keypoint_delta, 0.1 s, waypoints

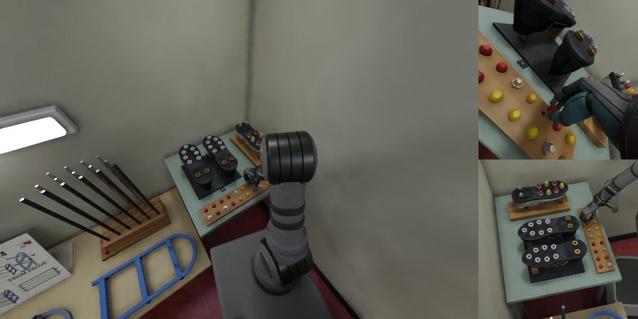R 50 655 438, 0 100 0, -60 0 80, 11, tips 13 27 104, 20 51 106, 5 50 106. Base. Camera 1490, 0 75 66, 100 0 0

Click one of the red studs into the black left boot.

R490416510495501510505501491t501510497i500496498m500495498
